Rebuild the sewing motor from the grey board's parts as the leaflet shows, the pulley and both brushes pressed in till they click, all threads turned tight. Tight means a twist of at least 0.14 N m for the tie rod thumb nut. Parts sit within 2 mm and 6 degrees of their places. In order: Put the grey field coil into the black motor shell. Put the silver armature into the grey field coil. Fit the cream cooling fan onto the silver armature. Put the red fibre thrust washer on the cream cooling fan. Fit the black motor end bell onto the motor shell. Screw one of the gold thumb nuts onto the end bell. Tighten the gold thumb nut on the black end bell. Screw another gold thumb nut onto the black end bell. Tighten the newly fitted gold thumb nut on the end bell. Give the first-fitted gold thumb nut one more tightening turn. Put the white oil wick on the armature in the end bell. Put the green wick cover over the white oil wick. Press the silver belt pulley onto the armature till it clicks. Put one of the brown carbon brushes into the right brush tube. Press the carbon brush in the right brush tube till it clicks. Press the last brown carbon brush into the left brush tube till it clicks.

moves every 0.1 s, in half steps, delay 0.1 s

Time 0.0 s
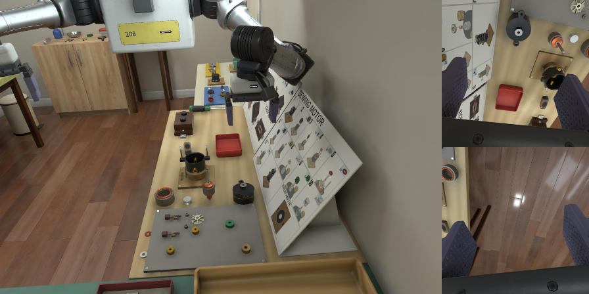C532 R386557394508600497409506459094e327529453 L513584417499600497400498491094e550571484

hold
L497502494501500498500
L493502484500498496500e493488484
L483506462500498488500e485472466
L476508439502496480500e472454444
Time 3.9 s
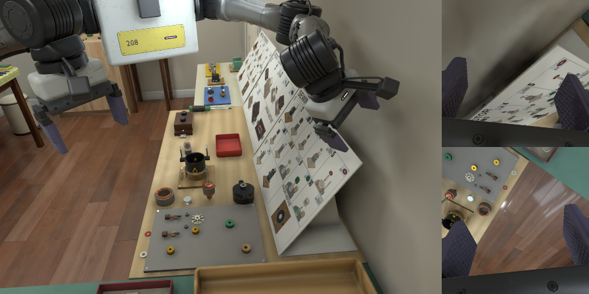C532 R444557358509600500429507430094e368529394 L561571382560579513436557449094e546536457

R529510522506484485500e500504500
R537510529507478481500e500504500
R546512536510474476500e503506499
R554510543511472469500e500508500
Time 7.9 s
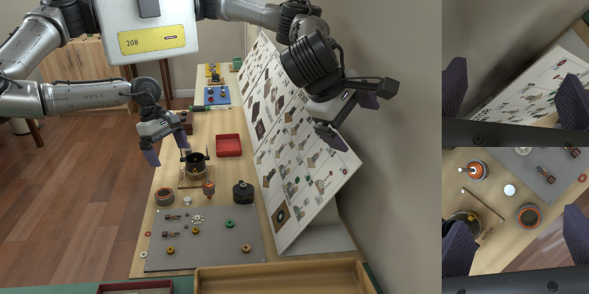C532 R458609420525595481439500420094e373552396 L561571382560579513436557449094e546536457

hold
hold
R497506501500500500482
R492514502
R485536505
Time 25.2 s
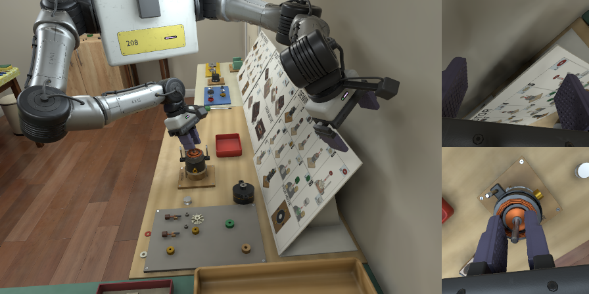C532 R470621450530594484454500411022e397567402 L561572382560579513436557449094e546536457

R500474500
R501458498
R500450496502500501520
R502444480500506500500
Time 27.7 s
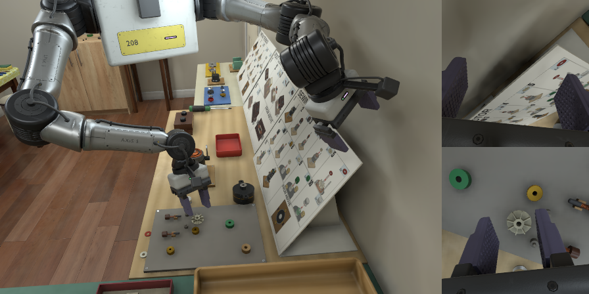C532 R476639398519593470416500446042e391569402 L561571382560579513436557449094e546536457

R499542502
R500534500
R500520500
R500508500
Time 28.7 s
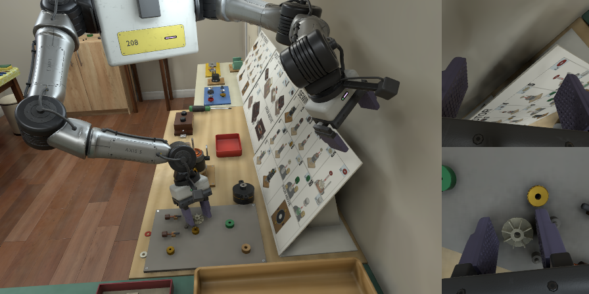C532 R476648399519593470416500446042e392573405 L561572382560579513436557449094e546536457

hold
R500500500500500500468
hold
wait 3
R500488500
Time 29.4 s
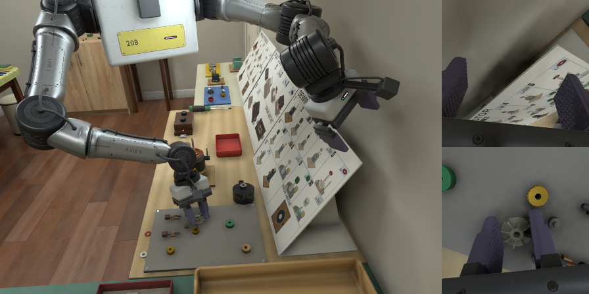C532 R476648399519593470416500446030e392573405 L561572382560579513436557449094e546536457

R501474503
R500452516500496500500
R496438535502490501500
R494426554500484500500
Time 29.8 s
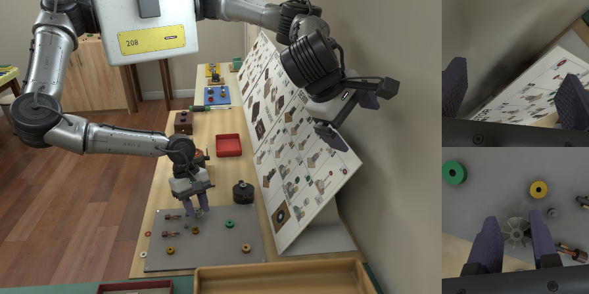C532 R476641401520593470417500444030e391571404 L561571382560579513436557449094e546536457

R495420564500480500500
R495420571500478500500
R495422576502478501500
R493428582502476501500
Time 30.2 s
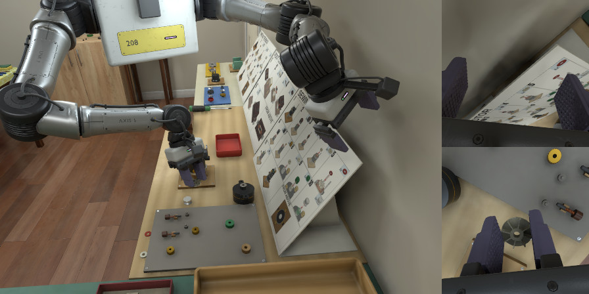C532 R475625414524593473426500433030e388564400 L561572382560579513436557449094e546536457

R493436586500474500500
R494444594500472500500
R493450598502472501500
R492460593502472501500
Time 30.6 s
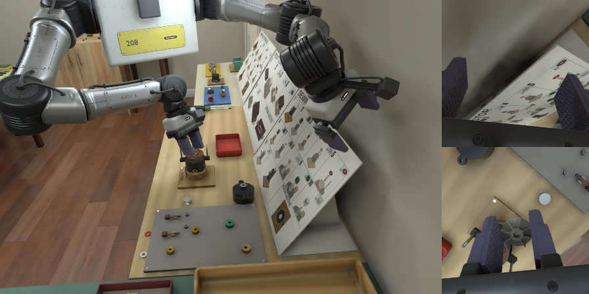C532 R473611433529593478440500420030e391559398 L561572382560579513436557449094e546536457

R493470582500474500500
R494480561500482500500
R498488538500490500500
R499494518
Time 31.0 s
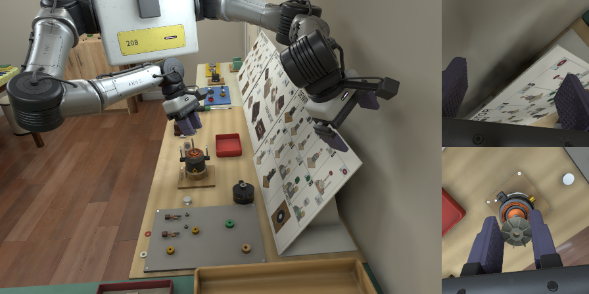C532 R472606448532593483453500412030e398557399 L561572382560579513436557450094e546536457

R500498504500498500500
R500500500
hold
R500502500
R500510500
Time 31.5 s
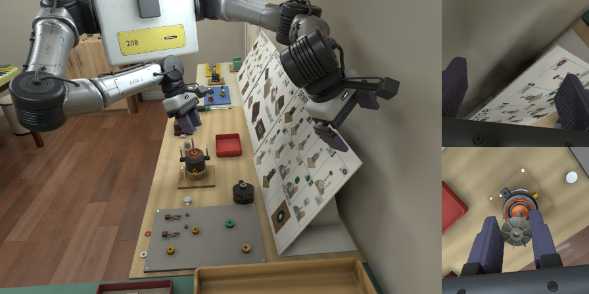C532 R472605449532593484454500411030e399557399 L561572382560579513436557449094e546536457

R500520500
R501528498
R499532497
R498526499
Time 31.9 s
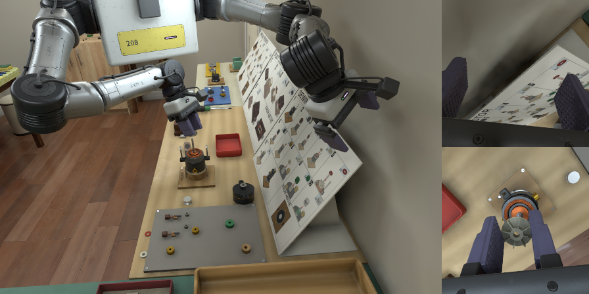C532 R472609449532593483454500411030e399559400 L561572382560579513436557449094e546536457

R499518502
R500510500
hold
R500500500
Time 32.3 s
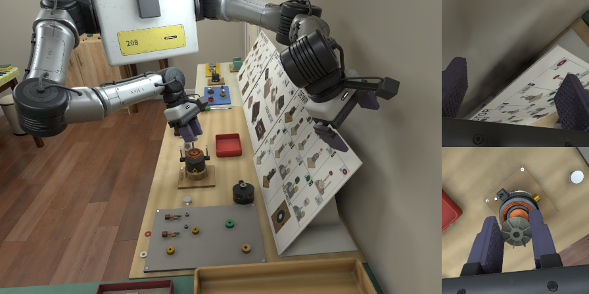C532 R472613449532593484454500411030e398562400 L561572382560579513436557449094e546536457

hold
hold
R500508500
R500518500
R500532500
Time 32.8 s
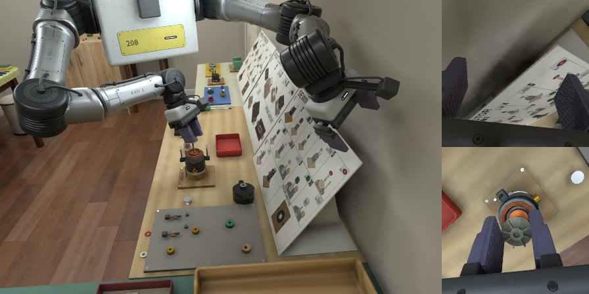C532 R472614449532593483454500411030e398562400 L561571382560579513436557449094e546536457

R502540501
R500538500
R499530502
R500520500
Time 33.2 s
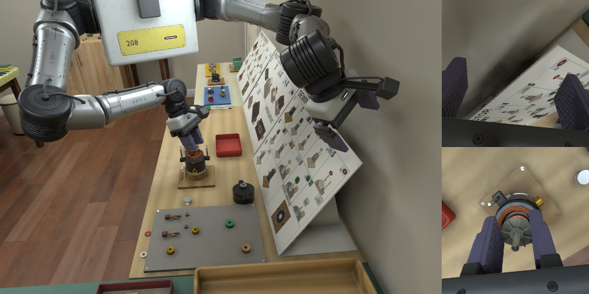C532 R472621449532593484454500411030e397566402 L561572382560579513436557449094e546536457

R500510500500500500513
hold
hold
hold
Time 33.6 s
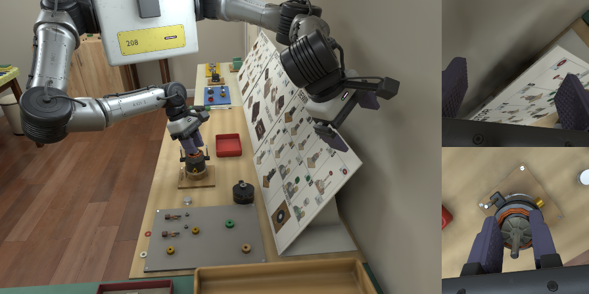C532 R472623449532593484454500411030e397567403 L561571382560579513436557449094e546536457

hold
hold
hold
hold
R500486500e498498499
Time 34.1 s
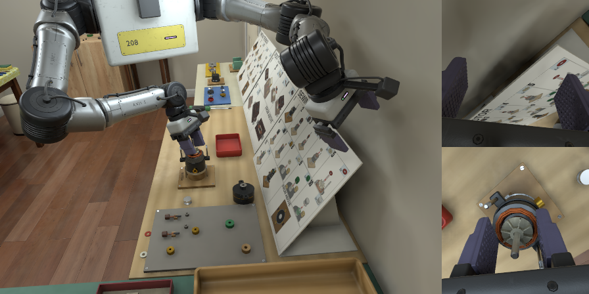C532 R472623449532593484454500411043e397567403 L561572382560579513436557449094e546536457

R500470500500500500487e500490496
R499442497502504501500e503474488
R495424488502512501500
R482434468502538504500
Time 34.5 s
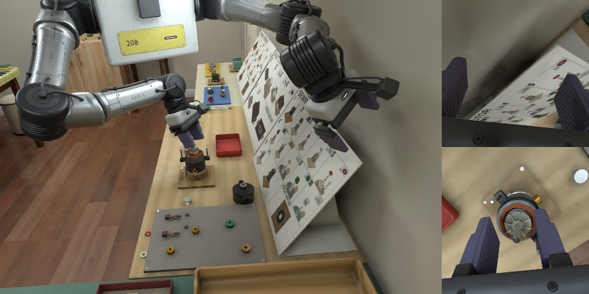C532 R472615449532593484452501412036e397565402 L561572382560579513436557450094e546536457

R469460447505564508500
R461482435507580504500
R461494433507582500500
R462504431505582491500
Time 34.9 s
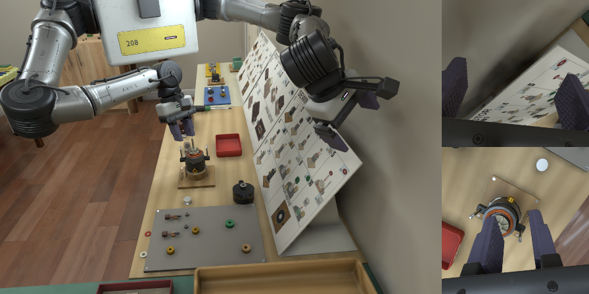C532 R465607438520595475418502442030e393562400 L561571382560579513436557449094e546536457

R463508432502582485500
R464512435504580481500
R464516435505580480500
R464524435508580479500
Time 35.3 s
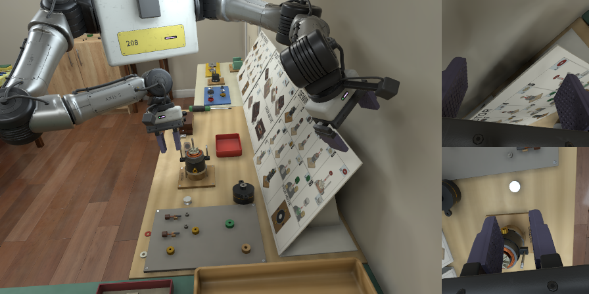C532 R457609424514594469401513497030e380567401 L561572382560579513436557449094e546536457

R466530436510578478500
R465536438516578481500
R464542439522576487500
R463548441529578494500
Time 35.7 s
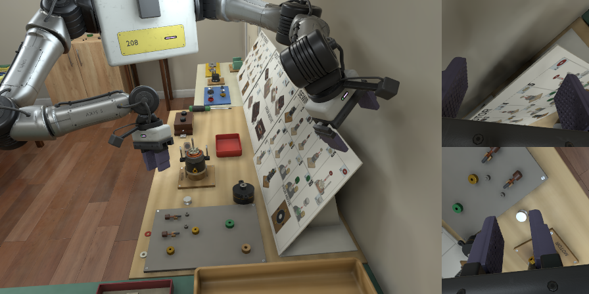C532 R450615411509595472418523552030e367572405 L561572382560579513436557449094e546536457

R463552441533578499500
R463558441534578501500
R465566445530578501500
R470574452521570501500
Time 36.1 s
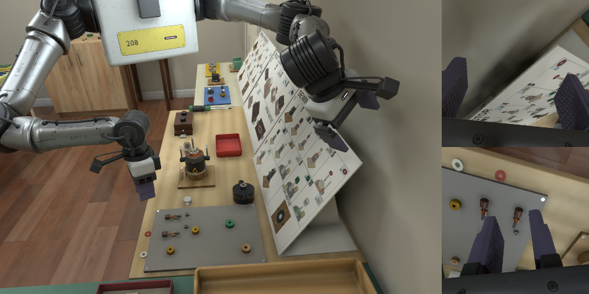C532 R442627399500600493461507592030e361578410 L561571382560579513436557449094e546536457

R475578460511556497500
R486564476504534498500
R494542490501514498500
R502520497498502499500
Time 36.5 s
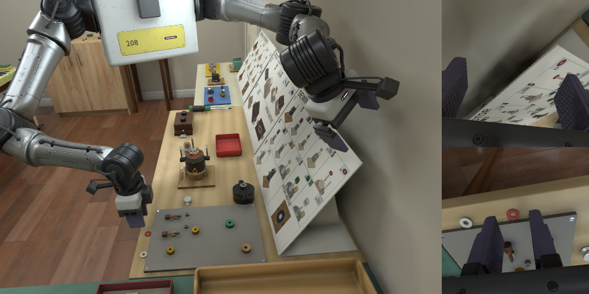C532 R438641392500600501495499600030e360583414 L561572382560579513436557450094e546536457

hold
hold
hold
R501510498
R499522497
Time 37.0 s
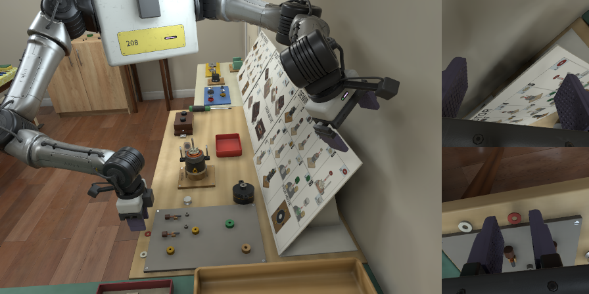C532 R438643391500600500495500600030e361584415 L561572382560579513436557449094e546536457

R501536498
R502542497
R502534497
R501520498
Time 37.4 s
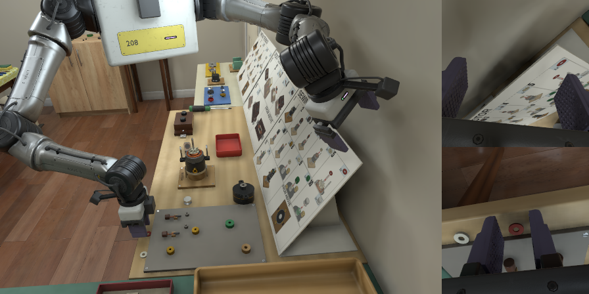C532 R438649391500600500495500600030e362586416 L561572382560579513436557450094e546536457

R500508500
hold
R500502500500500500470
hold
hold
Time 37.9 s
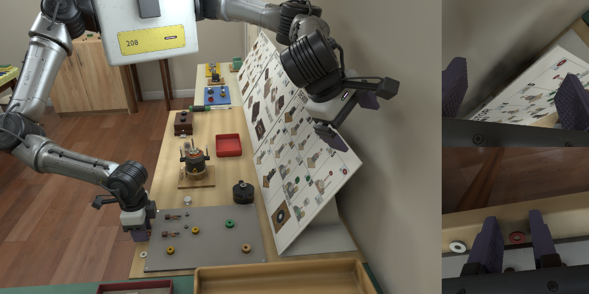C532 R438652390500600500495500600030e363587417 L561571382560579513436557449094e546536457

hold
hold
hold
hold
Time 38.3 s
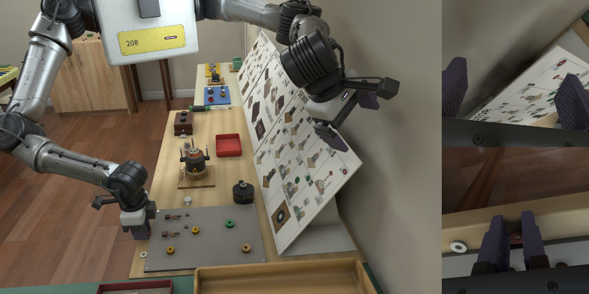C532 R438652390500600500495500600016e363587417 L561571382560579513436557449094e546536457

hold
R499488502
R501474505
R509454519498500499500
R520440537495500497500
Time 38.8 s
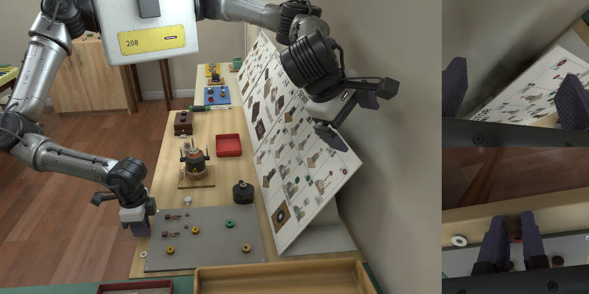C532 R438648391500600500495500600016e362587416 L561572382560579513436557449094e546536457

R530430555486500489500
R536426565478500482500
R538426569476500477500
R541428573478500475500
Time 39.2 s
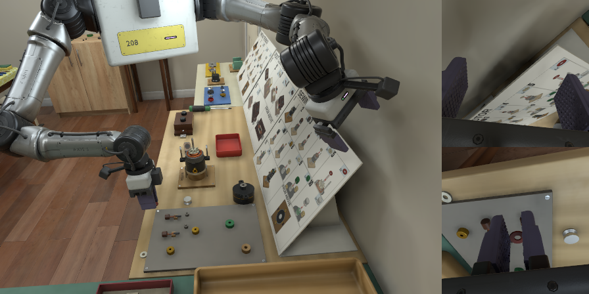C532 R445634403509599488495512599016e360586416 L561572382560579513436557449094e546536457

R543432576484500479500
R544436584493500484500
R544444586504500493500e551514500
R542452590511498502500e570514499
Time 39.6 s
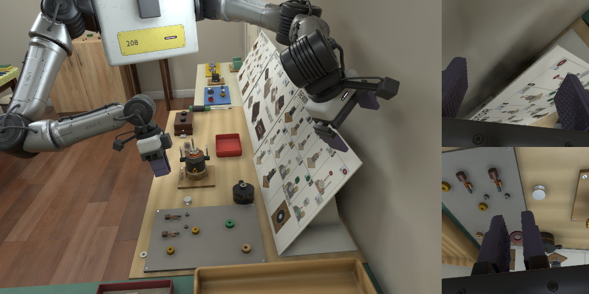C532 R454620419522595479498522598016e362589418 L561572382560579513436557449094e546536457

R542460594521498515500e594512498
R539466600528500528500e613496485
R537472594524500530500e616476476
R534478580517500526500e602464477
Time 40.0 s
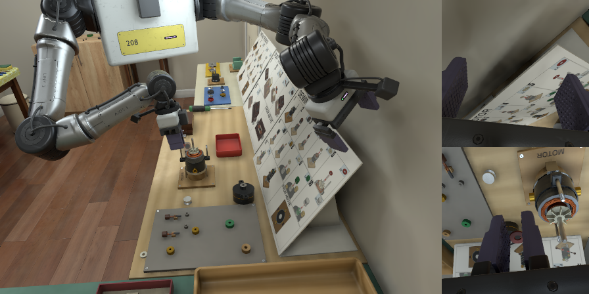C532 R462611439510599494496507600016e380590417 L561572382560579513436557450094e546536457

R523486560511500516500e574464481
R515490537505500508500e544470484
R507496516e520482489
hold
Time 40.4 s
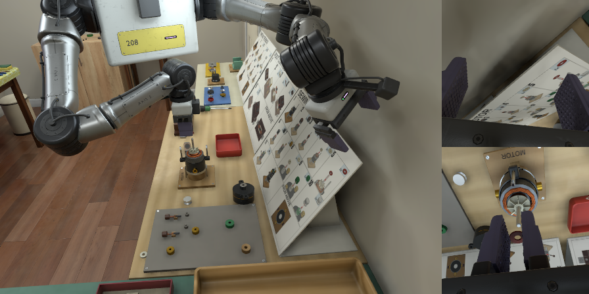C532 R466609450500600500495500600016e396583413 L561572382560579513436557449094e546536457

hold
hold
R498508499e498496496
R498516499e495492492
R498522499e493490491
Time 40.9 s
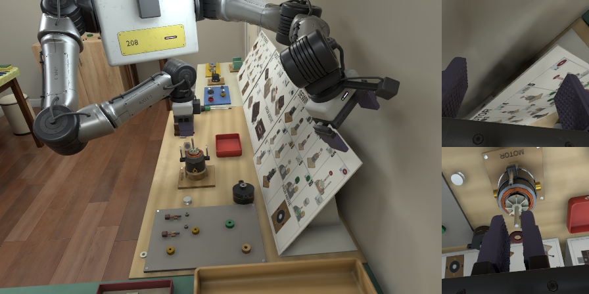C532 R467610450500600500495500600016e397582412 L561572382560579513436557449094e546536457

R500522500e495490492
R500520500e498488492
R500516500e498488492
Re499492495
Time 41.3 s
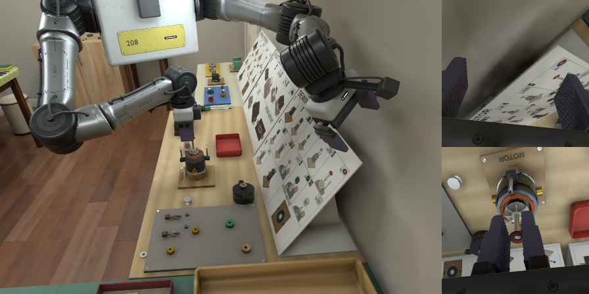C532 R466614450500600500495500600016e396580410 L561571382560579513436557449094e546536457

hold
hold
R500512500
R500524500
R500536500
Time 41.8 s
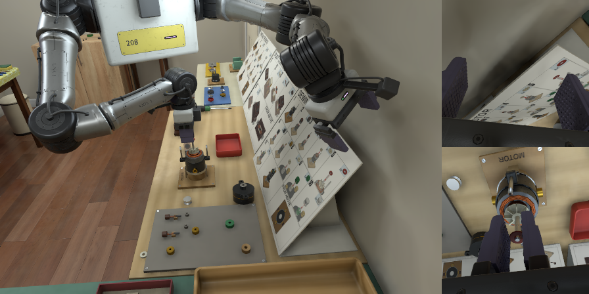C532 R466615450500600500495500600016e396579410 L561572382560579513436557449094e546536457

R500538500
R500530500
R500516500500500500510
hold
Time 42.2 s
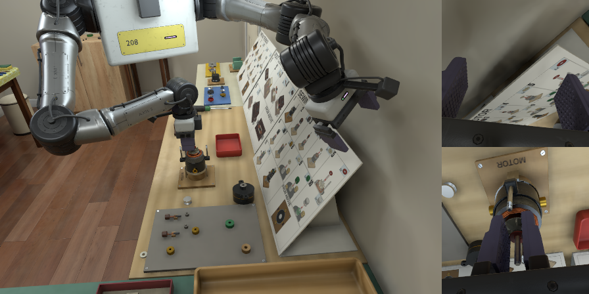C532 R466622450500600500495500600016e395582411 L561572382560579513436557450094e546536457

hold
hold
hold
hold
hold
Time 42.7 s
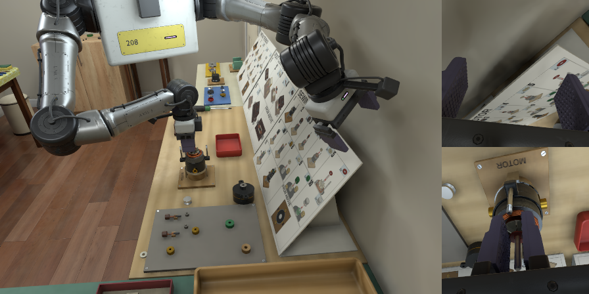C532 R466623450500600500496500600019e395582411 L561572382560579513436557449094e546536457

hold
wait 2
R500488500
R500474500500498500540
R501448498500496500540
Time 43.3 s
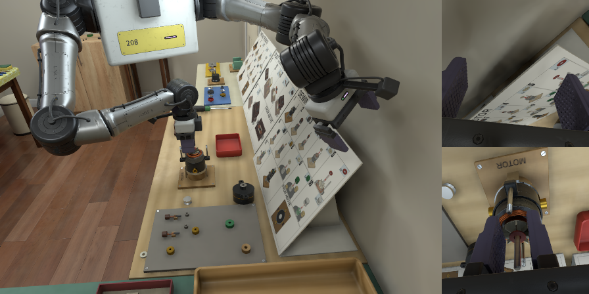C532 R466622450500600500496500600026e395582411 L561572382560579513436557449094e546536457

R508430495499490502540e526450471
R525434485496468502540e546424462
R545454471490444501540e554420467
R556476464476432493540
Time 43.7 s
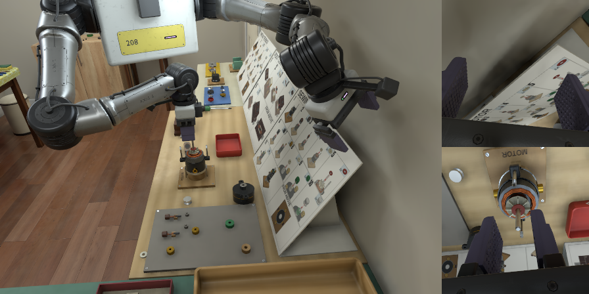C532 R469610448499600499485501599038e400573406 L561572382560579513436557449094e546536457

R558492460465430484535
R559504458458430485500
R561510459456434492500
R560520461459436511500
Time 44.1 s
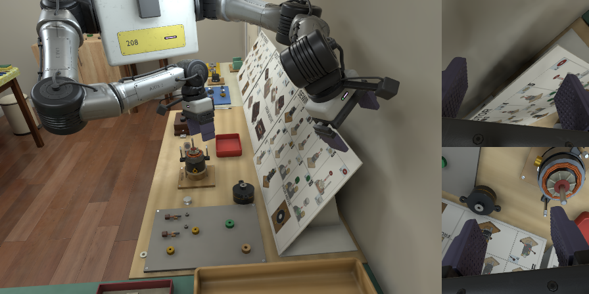C532 R480608440512597479441524577074e409561403 L561572382560579513436557450094e546536457

R555530463467436529500
R552540463476434544500e570472523
R551546465483434553500e572482531
R552554468486432547500
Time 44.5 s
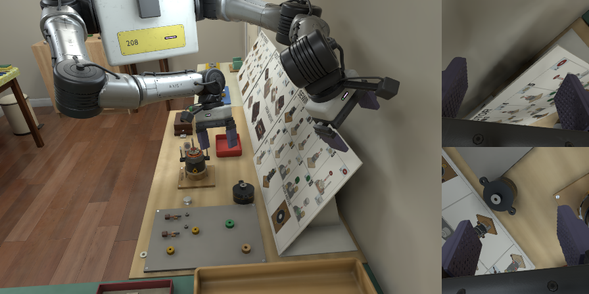C532 R492614432510592462409524534082e422553405 L561571382560579513436557449094e546536457

R553562469488430537500
R549566468487434522500
R544564473488442509500
R531550483490462501500
